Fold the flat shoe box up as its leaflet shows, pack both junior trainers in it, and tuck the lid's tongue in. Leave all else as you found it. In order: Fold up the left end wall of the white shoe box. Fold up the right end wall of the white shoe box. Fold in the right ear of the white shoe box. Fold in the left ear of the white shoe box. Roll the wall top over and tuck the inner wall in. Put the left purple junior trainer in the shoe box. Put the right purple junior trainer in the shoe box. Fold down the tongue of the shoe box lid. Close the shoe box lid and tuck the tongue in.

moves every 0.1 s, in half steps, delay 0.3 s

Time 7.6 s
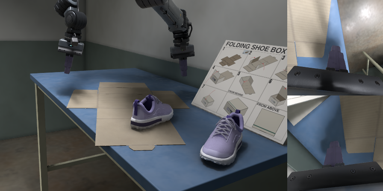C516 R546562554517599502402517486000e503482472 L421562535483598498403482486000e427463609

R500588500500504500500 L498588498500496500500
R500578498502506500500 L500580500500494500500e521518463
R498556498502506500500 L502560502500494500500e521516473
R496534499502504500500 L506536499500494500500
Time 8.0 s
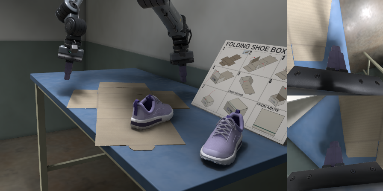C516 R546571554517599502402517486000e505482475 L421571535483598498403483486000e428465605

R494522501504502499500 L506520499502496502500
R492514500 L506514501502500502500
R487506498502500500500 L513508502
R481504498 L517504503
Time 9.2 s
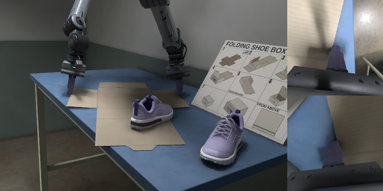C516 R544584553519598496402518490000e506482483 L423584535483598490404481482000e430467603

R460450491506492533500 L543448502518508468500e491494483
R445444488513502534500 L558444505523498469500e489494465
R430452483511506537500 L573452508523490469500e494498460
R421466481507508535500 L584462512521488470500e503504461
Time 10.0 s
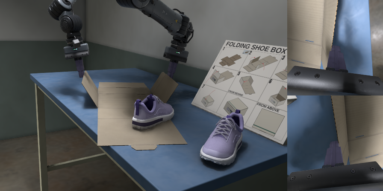C516 R528565551477597495404477483000e486483489 L439565538522597501403522488000e426463604

R437546488502500489500 L565544512500500508500
R451552491500500492500 L548552507500500508500
R468546494501500494500 L532548506500500508500
R479536498 L521536504
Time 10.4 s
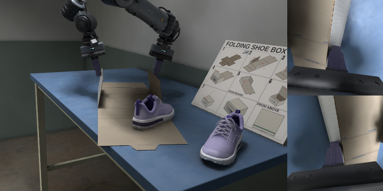C516 R511565549478597496404477486000e476483480 L456565540523597503404523486000e432467606

R487526496502500498500 L513524502498500502500
R494514499 L504514501
R498500500 L500500500
R502488502 L496488501
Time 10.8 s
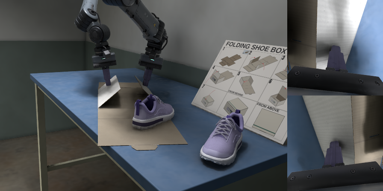C516 R503575547482598497403482486000e479483474 L465575542518598503403518486000e437471605

R508470500500500498500 L492470500499500504500e495496515
R519452502501500494500 L481454498498500509500e489492518
R536444505502500489500 L466444494498500511500e480486514
R549444509502500487540 L449444491498500513540e473482507
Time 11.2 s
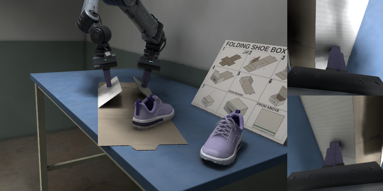C516 R502575547483599497403483485000e479483474 L465575542517598503402517486000e437471605

R566448514502500487540 L435448492498500513540e470478504
R571458521502500487540 L427458500500500510540e469476508
R551468543502500491540 L438468526500500508540e475476531
R525478564501500494540 L455478553499500506540e482476556
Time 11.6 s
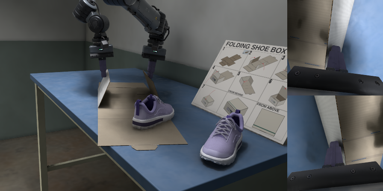C516 R508565548489599498402489485000e480483470 L459565541510599501402510486000e433468609

R510486575501500494537 L470486567499500504530e490476565
R503490567 L480492563499500504500e496478562
R497494549500500498500 L489496549e499482549
R497496535 L493496536500500502500e501488535
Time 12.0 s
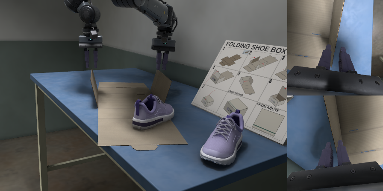C516 R521556557497600500401497485023e487484476 L444556546502600500401502486030e427462616

R499498518 L495498517e501494518
hold
hold
hold
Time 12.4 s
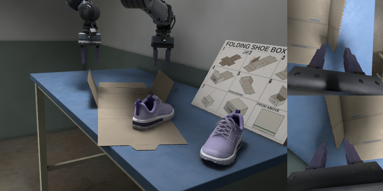C516 R521555569500600500401500485046e492484485 L441554557500600500401500486046e427458627

R496534503 L498536500500496500500
R495568505 L498568498500494500500
R494572503 L504572499500496500500
R488558500502500500474 L510560500500498500474
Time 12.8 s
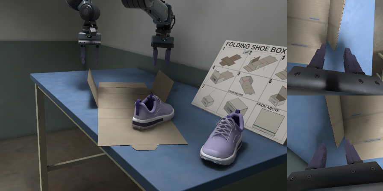C516 R521555570500600500401500485046e493483486 L441554558500600500401500486046e427458628

R475530495 L525530503e518514501
R464500493502498500469 L538500505498502500469
R462490495 L538490507
R468496494 L532494506
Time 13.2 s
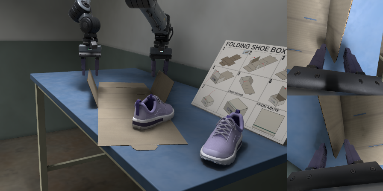C516 R519569570500600500401500485046e495483489 L442569558500600500401500483046e429462624

R481500496 L517498503
hold
hold
R502500500498500500485 L500500500500500500485
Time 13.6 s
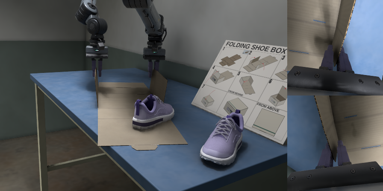C516 R512568569500600501401500484016e493483485 L449569559500600500401500484015e432463626

hold
hold
hold
hold
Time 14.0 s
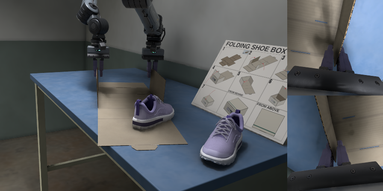C516 R511569569500600500401500485015e493483485 L450568559500600500401500484015e432463626

hold
hold
hold
R494498499500488500497 L504500501500512500506
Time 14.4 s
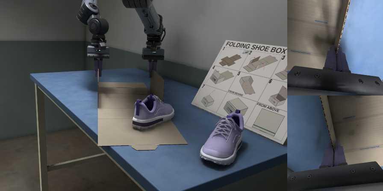C516 R511569569500600500401500484005e493483486 L450568559500600500401500484005e432463626

R489498498500474500506 L510500500500526500500
R485500495500458500500 L518500501500542500500
R478500490500444500500 L524500499500556500500e542522518
R477500484500432500500 L527500495500568500500e554528518
R476500480500422500500 L531500490500578500500e558528515
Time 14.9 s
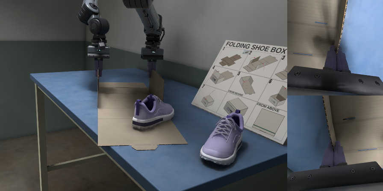C516 R510568569500600500402500478005e493483485 L451568559500600500400500490005e434464627

R477500474500416500500 L531500484500584500500e563528508
R480500471500412500500 L529500480500586500500e566528506
R487500466498412502500 L526500475500588500500e567528499
R491500465498414500500 L521500470500588500500e566526495
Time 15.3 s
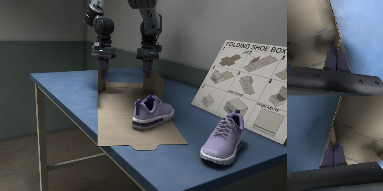C516 R505568566501600500428501431005e498483481 L457568558500600500410500543006e444469631

R499500464500412500500 L514500467500588500500e565524489
R505500464500412500500 L510500466500588502500e560520486
R512500467498416500500e547486491 L503500465498584502500e554516483
R515500471500418500500 L497500466498582502500
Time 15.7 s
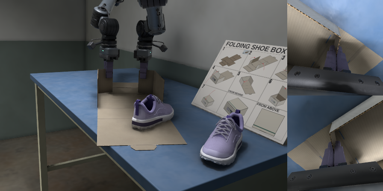C516 R501568558500600500487500401005e505482477 L463568553500600500456500590006e459476630

R517500474500422500500 L490500469500578502500
R522500477500426498500 L488500470500574502500
R523500483500432500500 L487500474498568502500
R522500488500440500500 L486500478498560502500
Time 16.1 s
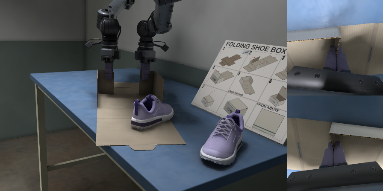C516 R503568551500600500551500414005e517479474 L464568545500600500521500598006e473480626

R517500493500454500500 L487500486500546500500
R511500496500468500500 L490500490500530500500
R506500499500484500500 L495500495500514500500
L500500498500504500500
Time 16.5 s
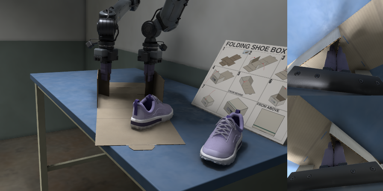C516 R508568546500600500587500451006e529474476 L461568540500600500568500574006e479481622

hold
hold
R494500501500510500540 L503500504500494500540
R490500502500520500540 L505500507500484500540
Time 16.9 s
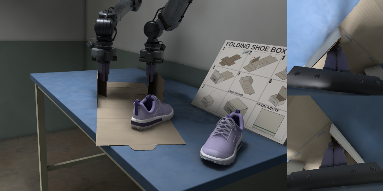C516 R509568546500600500593500465006e532472477 L460568538500600500578500563006e481482620

R485500505500534500540 L508500511500468500540
R482500510500550500540 L511500514500452500540
R479500516500562498540e447524490 L514500520500438500535
R479500520500568498540 L513500526500432500500
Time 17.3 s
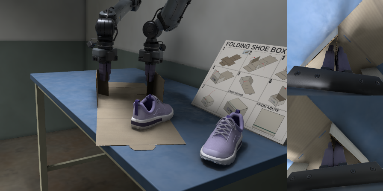C516 R508568546500600500590500457006e530473476 L460568539500600500574500567011e480482621

R480500522500570500532 L509500527500432498500
R486498523500566500500 L505498527500434498500e472492522
R490484522500558500500 L503484524500442500500e480492522
R494466520500548500500 L502466522500452500500
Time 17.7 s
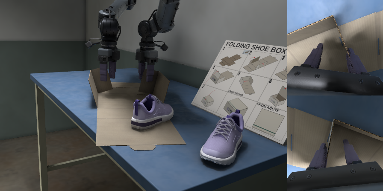C516 R503568550500600500557500418046e520478474 L463568544499600500531500595060e474480625

R500444508500538500500 L504442522502466498500
R506432497498532500500 L506428531504480499534
R515442483496536501500 L512440553504490501500
R523462471494544503500 L515462577508496500500
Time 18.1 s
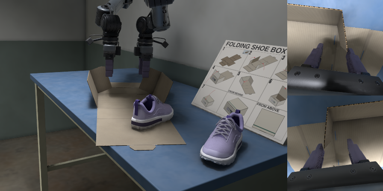C516 R501565554499600500523500403060e509481474 L464564549499600500494500600060e469478630

R530484455493550505500 L520482594510500500500
R534498445491556506500 L526494603511502502500
R536504446491560506500 L525498609513502502500
R534504446491560506500 L523498610513502502500
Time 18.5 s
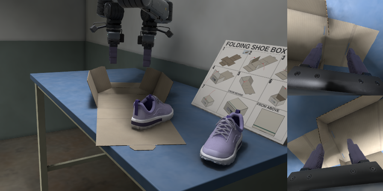C516 R504552551498600498493498400060e490484472 L466552560499600503483497598064e480476638

R538502444489560506500 L526504605511502502500
R536502446491560506500 L522510604509504502500e435424565
R535502448491558506500 L519522600506502501500
R537502448491558504500 L520534594504500499500
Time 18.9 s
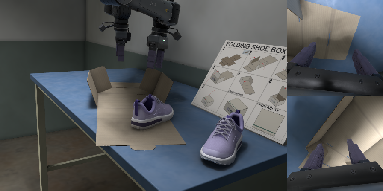C516 R513553537490599494446489417060e477483470 L473550586498599512484487598094e475464656

R535504448491558504500 L514546591
R533508451491556506500 L511554590
R527520458493548503500 L509554580e507482513
R514536467494538501460 L509546566
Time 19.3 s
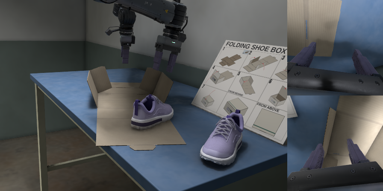C516 R521553525482598494415481450060e467481475 L477556608497599517485483597094e462449667

R503548475496524501460 L507534548
R495552485500512498460 L503524534
R489546494501504496460 L502514520
R487536496501500496460
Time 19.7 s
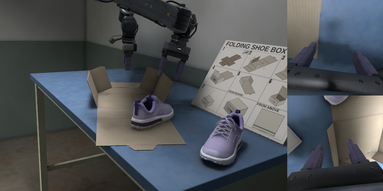C516 R525559516477597496404477482060e466481476 L479568624497599517485483597094e461444670

R494520499501500496471
hold
R498502502500500500500
hold
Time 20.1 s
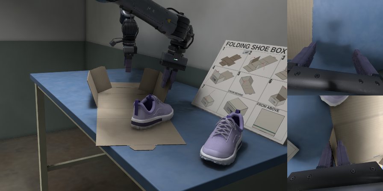C516 R523568515479598497403479485007e471481468 L479570627497599517485483597094e462444670

L500504502
L496534501502498500500
R498504500 L494566499502494498500
L495562495500492498500
L497538496
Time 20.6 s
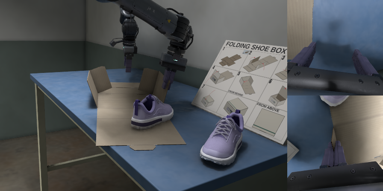C516 R523569515480598497403479486005e471481467 L479570627497599517485483597094e462444670

L499522496500498498500
L499514494
L500508488502500498500
L503504483
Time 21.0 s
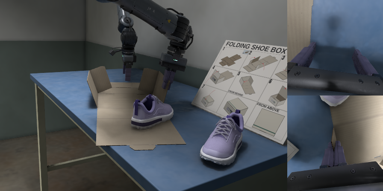C516 R523569515480598497403479486005e471481467 L478582627497598517481483597094e460453664

R498504498 L502502481500500500500
L502498481499498504500
L502490487498496511500
L502484487493496518500
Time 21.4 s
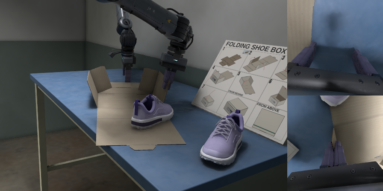C516 R523569515480598497403479486005e471481467 L478584626499598518481482596092e460454662

L506480489486502521500
L510476490478506523500
L513470485472510512500
L514466479471514495500
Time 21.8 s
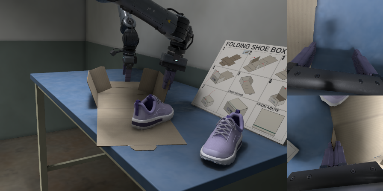C516 R523569515480598497403479485005e471481467 L478582625490598517481482596093e460454662

L508464470471508485500
L507462460472498479500
L507464450475492476500
L507466442478490480500
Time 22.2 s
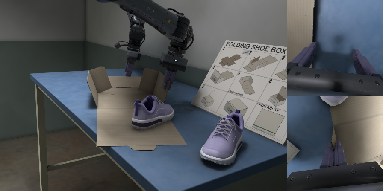C516 R523569514480598498403479486005e471481467 L480577623482598504489494599093e461450666

L507472433485492487500e490494502
L506478434497494493500
L509484429507496497500
L508494427515500501500
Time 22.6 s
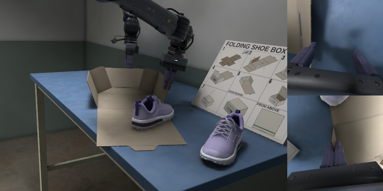C516 R523569514480598498403479485005e471481467 L481568614499599483487517598094e458441671

L507526454515500503500
L502560489515500503500
L496578513517500503500
L496578519517500503500
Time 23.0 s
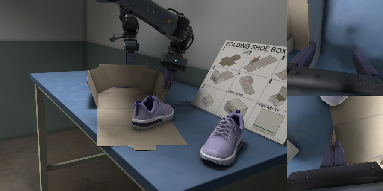C516 R523569514480598497403479485005e471481467 L483565601503599485485515598094e455448666

L496558513517500503500
L499532504517500503500
L500514492513500502500
L501506484
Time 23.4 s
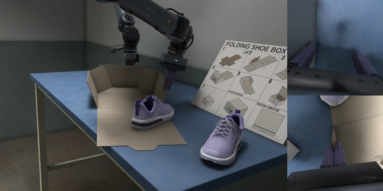C516 R523569514480598497403479485005e471481467 L483580599500600498485502599094e455459655

L501500485
L500496492
L500486492
L500476492
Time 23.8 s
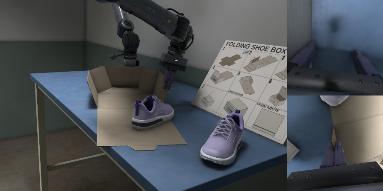C516 R523569515480598497403479485005e471481467 L483585598499600507485493599093e456464649

L502462487e501486518
L502452481
L505444473491500498500
L507440460485500497500
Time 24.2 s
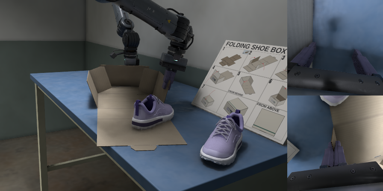C516 R523569515480598497403479485005e471481467 L483582598499600508485492599093e455463650

L510440445483500497500
L511448433481502498500
L513470422479500496500
L513494418481500496500
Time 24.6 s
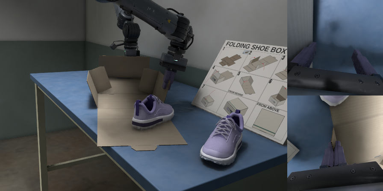C516 R523569514480598497403479485005e471481467 L484572594499600505485495599092e454459655

L511508439487500498500
L504506477
L500500502
hold
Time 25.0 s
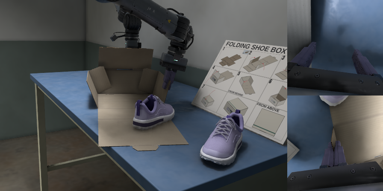C516 R524569515480598497403480485005e471481467 L486563579502599489485511598094e452459654

hold
hold
L498498502
Le507498507
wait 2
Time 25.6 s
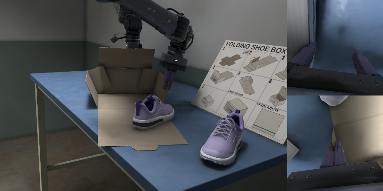C516 R523569515480598497403480485005e471481467 L487564576501599488485512598094e452461652

hold
L479498488498482500500
L459496475496462503500
L440496473497448505500
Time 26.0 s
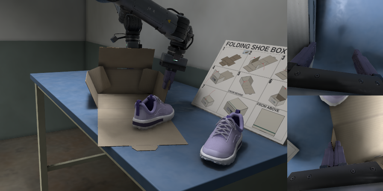C516 R523569515480598497403480485005e471481467 L487563576501599488485512598094e453461653

L435498478497438505500
L428500477497432505500
L428498473497428507500
L430498467497426507500e440488451
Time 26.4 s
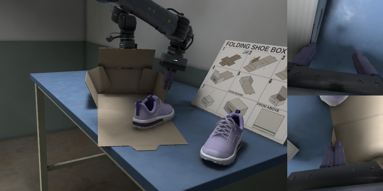C516 R523569515480598497403479485005e471481467 L481563573503599487466513593094e447460649

L434498464497426507500
L439498459497426507500
L443498458497426505500
L451498457501428504500
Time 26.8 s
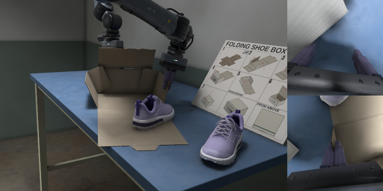C516 R523569515480598497403479485005e471481467 L464562566505599487419512557094e433457641

L457498457507432505500e459488414
L478498461509436504500e471494414
L498498468509440504500e480496418
R494504501500500492500 L509502474507450503500
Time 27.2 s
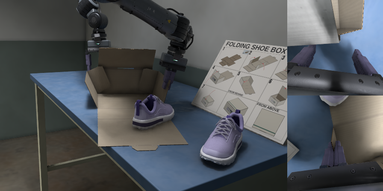C516 R523569515480598497403479485005e471481467 L452562557508599489400509504094e420453625

R492504500501500485500 L514502477506460499500
R487504498502500481500 L529500490505478493500
R487504498502500481500 L543498502504494489500
R488504500502500481500 L548498507503500485500
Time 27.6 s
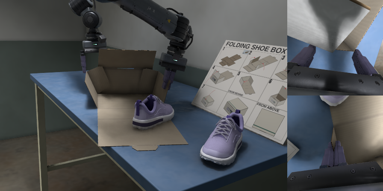C516 R523569515482598497403482485005e471481465 L450562550508600499409507460094e415452608

R487504498503500483500 L540496505502500481500
R489504498 L521488502505500475500
R496506499499500496500 L505478495506504470500
L502478479508516480500
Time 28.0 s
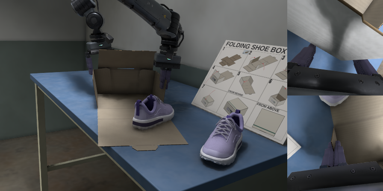C516 R521568514495600500401495484005e475477449 L458562549516599503414515451094e416453603

L510488466511528494500e513514481
L517500450510532500500e522524467
L518510444509530504500e524526457
R498506500500500500500 L513524453507526513500
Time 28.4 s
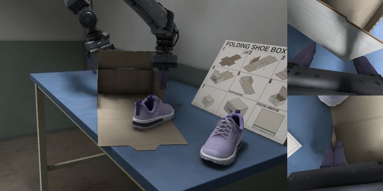C516 R520568514500600500401500484005e477476444 L460558548532595506417531454094e416452601

L511536471503522524500
L508546488497514529500
L506552499496504531500
L501546506495500529500
